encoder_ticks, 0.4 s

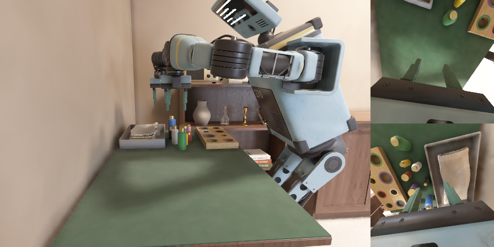R joints 130 21 -103 79 104 -85 -39, 571 -105 201, 0 0 -100, 100 9 0, 56. L joints 119 35 -83 102 -86 98 -18, 499 153 213, 0 0 -100, -99 -10 0, 55. Torso joints 409. Base. Camera 481 1046 338, -2 -98 -21, -100 2 0
3528,2283,876,2946,3234,1081,1602,56,3398,2451,1106,3204,1068,3161,1848,55,409,0,0,2048

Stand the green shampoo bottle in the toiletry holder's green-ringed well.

3526,2285,875,2943,3234,1082,1598,56,3398,2447,1106,3200,1067,3161,1847,55,409,-63,57,2072
